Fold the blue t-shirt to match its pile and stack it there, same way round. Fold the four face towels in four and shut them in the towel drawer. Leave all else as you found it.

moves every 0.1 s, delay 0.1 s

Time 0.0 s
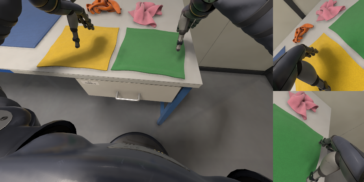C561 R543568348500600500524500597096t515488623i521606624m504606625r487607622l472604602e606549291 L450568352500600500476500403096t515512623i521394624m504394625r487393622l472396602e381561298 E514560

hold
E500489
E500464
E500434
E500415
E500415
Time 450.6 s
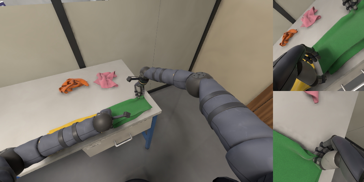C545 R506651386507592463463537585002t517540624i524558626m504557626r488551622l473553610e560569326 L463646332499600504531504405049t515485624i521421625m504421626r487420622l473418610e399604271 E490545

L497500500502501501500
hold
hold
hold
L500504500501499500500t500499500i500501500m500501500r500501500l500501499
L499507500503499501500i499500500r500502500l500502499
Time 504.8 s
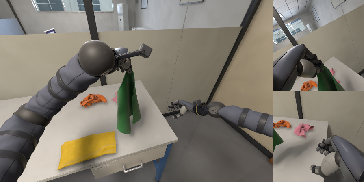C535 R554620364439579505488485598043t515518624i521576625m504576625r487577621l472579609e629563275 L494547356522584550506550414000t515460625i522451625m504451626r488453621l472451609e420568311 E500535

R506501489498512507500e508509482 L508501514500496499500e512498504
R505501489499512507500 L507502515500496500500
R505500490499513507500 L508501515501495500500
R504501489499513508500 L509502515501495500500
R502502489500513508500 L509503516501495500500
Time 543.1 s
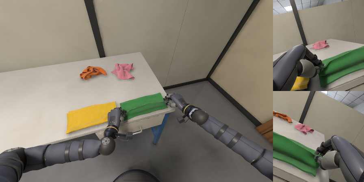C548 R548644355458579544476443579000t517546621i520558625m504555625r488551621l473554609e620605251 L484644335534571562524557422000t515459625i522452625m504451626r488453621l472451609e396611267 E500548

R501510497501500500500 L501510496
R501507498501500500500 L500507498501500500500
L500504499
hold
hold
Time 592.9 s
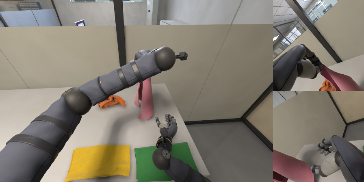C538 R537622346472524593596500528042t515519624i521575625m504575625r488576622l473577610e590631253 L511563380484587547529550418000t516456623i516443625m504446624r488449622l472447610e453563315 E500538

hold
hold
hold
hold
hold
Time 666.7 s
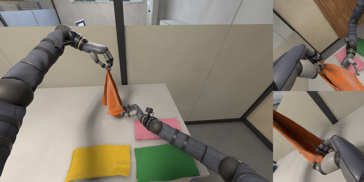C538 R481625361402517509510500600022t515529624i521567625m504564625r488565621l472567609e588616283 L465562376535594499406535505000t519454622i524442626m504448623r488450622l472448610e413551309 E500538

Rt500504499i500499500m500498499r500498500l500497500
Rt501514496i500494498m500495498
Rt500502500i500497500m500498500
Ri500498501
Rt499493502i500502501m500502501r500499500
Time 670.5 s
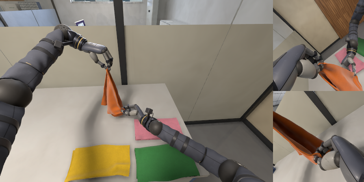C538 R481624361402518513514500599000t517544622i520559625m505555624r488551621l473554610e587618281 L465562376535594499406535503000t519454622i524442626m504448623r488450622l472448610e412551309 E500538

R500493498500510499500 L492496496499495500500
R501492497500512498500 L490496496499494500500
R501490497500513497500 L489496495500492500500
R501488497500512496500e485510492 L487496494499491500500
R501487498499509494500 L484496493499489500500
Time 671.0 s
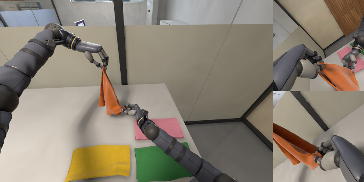C538 R482620361408522533534500594000t517544622i520559625m505555624r488551621l473554610e579626273 L459560374534594502407534492000t519454622i524442626m504447623r488450622l472448610e404553305 E500538

R501486498499506493500m500492497 L483497493499488499500
R502486498499504492500 L483499493499487499500
R501487498499502491500t502524488i500481493 L483500493498487500500
R501487499498501490500 L483499493498487500500
R501488499498502489500l500499500 L483499494498488500500
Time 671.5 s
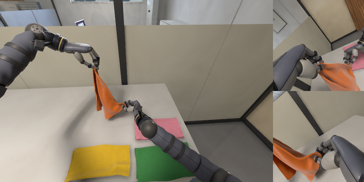C538 R483613360416536541542495591000t517545622i522559626m504555625r488551621l473554610e577625277 L450559370534594508411534469000t519454622i524442626m504447623r488450622l472448610e391555295 E500538

R501488499499502489500t501525487i497480492m500492496r500499500 L483500493498488500500
R500487499499501489500 L484500493498487500500e482497480
R500487499498500489500l500499500 L484500493498487500500
R500486499498500490500r500499500e498485519 L485500492498488499500
R501487499498499490500 L485502492498488499500
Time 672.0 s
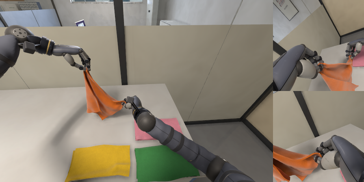C538 R484607359426553541542490590000t517545622i522559626m503553624r488551621l472552610e576619285 L441560367531594512422533447000t519454622i524442626m504447624r488450622l472448610e381555285 E500538

R501486499498497490500 L485502492497487499500
R500486499499496491500 L486503492497487499500
R500486498499495491500 L486504491498488499500
R501486498499494490500 L486505490498488499500
R501486499499493491500 L487506491497487499500
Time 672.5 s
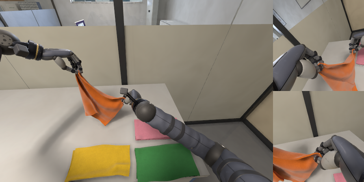C538 R484600358435567535534485593000t517545622i522559626m503553624r488550621l472552610e575611294 L433561362530594516437532429000t518454622i525442626m504447624r488450622l472448610e374556274 E500538

R500487499499493491500 L488506491497487498500
R500487499499493491500 L489506491498488498500
R500487499500494492500 L490506492498488499500
R500487499500495492500e501482512 L491506492498487499500
R500487498500495492500 L492506492498487498500
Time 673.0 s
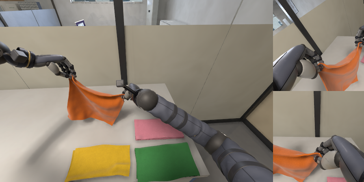C538 R485593358443577527520481596000t517545622i522559626m503553624r488550621l472552610e576602301 L427565358529594518457530415000t518454622i525442626m504446624r488450622l472448610e369556263 E500538

R500487498500495492500 L492508492498488498500
R499487498500495492500 L492509492498488499500
R499487499501495492500 L493509492498487499500
R499488499501495493500 L494509492498487498500
R499488498501494493500 L494510493498487498500
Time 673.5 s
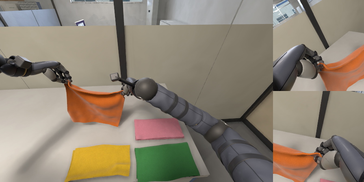C538 R485587357453585523507478597000t517545622i522559626m503553624r488550621l472552610e575592306 L422569354527594522481528406000t518454622i525442626m504446624r488450622l472448610e366556255 E500538

R499488498501494493500 L494511493498488499500
R499488498501495493500 L496511493498488499500
R498490498501496494500 L497510494499489499500
R499492499501497495500 L498509495499491499500m500507497
R500494499501497497500 L498507496499493499500
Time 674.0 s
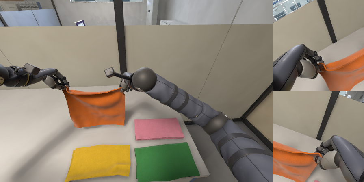C538 R484581356462590520495476597000t517545622i522559626m503553624r488550621l472552610e573585310 L420575350524594525503525403000t518454622i525442626m504446624r488450622l472448610e365556250 E500538

R500495499500498498500 L499504497499495499500
R500497500500499499500
hold
L500500500
hold
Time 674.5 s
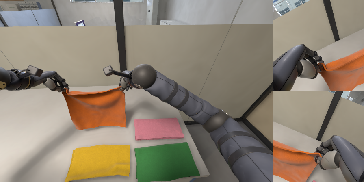C538 R484579355464591520492476597000t517545622i522559626m503553624r488550621l472552610e573583311 L419576349524594525509524403000t517454622i525442626m504446624r488450622l472448610e364557248 E500538

hold
hold
hold
hold
hold
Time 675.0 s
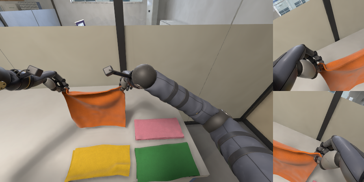C538 R484579355464591520492476597000t517545622i522559626m503553624r488550621l472552610e573583311 L419577349524594525509524403000t517454622i525442626m504446624r488450622l472448610e364557249 E500538

hold
hold
hold
hold
hold
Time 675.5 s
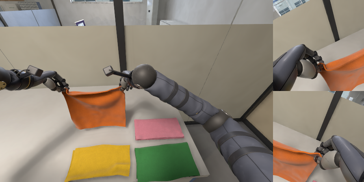C538 R484579355464591520492476597000t517545622i522559626m503553624r488550621l472552610e573583311 L419576349524594525509524403000t517454622i525442626m504446624r488450622l472448610e364557249 E500538

hold
hold
hold
hold
hold
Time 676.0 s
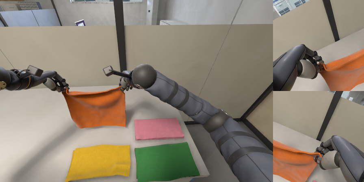C538 R484579355464591520492476597000t517545622i522559626m503553624r488550621l472552610e573583311 L419576349524594525509524403000t517454622i525442626m504446624r488450622l472448610e364557249 E500538

hold
hold
hold
R501500498499500499500 L500501498499500500500
R501499496497500499500 L500502496497499501500
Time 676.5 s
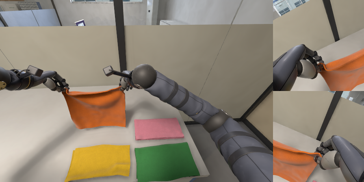C538 R484580355464591519492476597000t517545622i522559626m503553624r488550621l472552610e573583311 L419577349524594525509524403000t517454622i525442626m504446624r488450622l472448610e364557249 E500538

R501498494496500498500 L499503494496499502500
R502499492495501498500e498492503 L500503492495500502500
R502500489493500498500e500490503 L499505489493500502500
R502500488493500498500e500489503 L500507488492500502500
R502500488494500498500e501491502 L500507488493500501500
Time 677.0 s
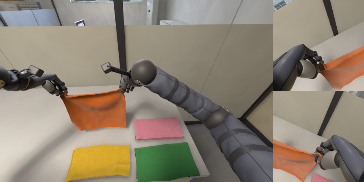C538 R485579351467594511492486599000t517545622i522559626m503553624r488550621l472552610e572580312 L419579344521597516509514401000t517454622i525442626m504446624r488450622l472448610e365556249 E500538

R501502488494500499500e501491502 L501508487495500500500
R501505488495500500500 L501508487496500500500
R501509488496500500500 L501508488496500500500
R501512492496500499500 L501510492496500500500
R501513496496500499500 L501512496496500500500
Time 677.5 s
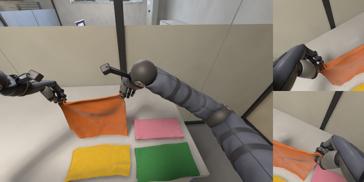C538 R485582344468595502492495600000t517545622i522559626m503553624r488550621l472552610e573578312 L419583338521598507509506401000t517454622i525442626m504446624r488450622l472448610e364556247 E500538

R500512498497500500500 L500512499496500499500
R500511500498500500500 L500511500
R500508500498500500500 L500508500499500500500
R501505500t502525487 L500505500
R501503500 L500503500499500500500
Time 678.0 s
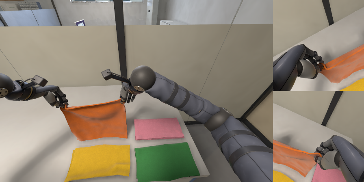C538 R485588343469595497492500600000t517545622i522559626m503553624r488550621l472552610e573581311 L419589337521598503509501400000t517454622i525442626m504446624r488450622l472448610e364557246 E500538

hold
hold
hold
hold
R500501502 L500501502
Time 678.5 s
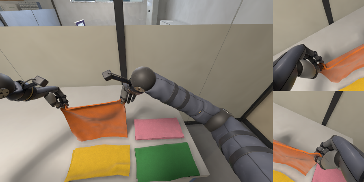C538 R486589343469595497492500600000t517545622i522559626m503553624r488550621l472552610e574581311 L419590337521598502509500400000t517454622i525442626m504446624r488450622l472448610e364557247 E500538

R500503505 L500503506
R499506509 L500506509
R499508512 L499508511e500499508
R499510515 L499510514e502500511
R499512517 L499511517e502502512
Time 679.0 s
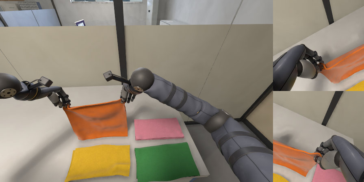C538 R485592348469595497492500600000t517545622i522559626m503553624r488550621l472552610e574583311 L419593341521598502509500400000t517454622i525442626m504446624r488450622l472448610e365558249 E500538

R499513517 L499512518e503502514
R499513518 L498513518
R499513517 L499513517
R499513516 L499513516
R499514516 L499514516
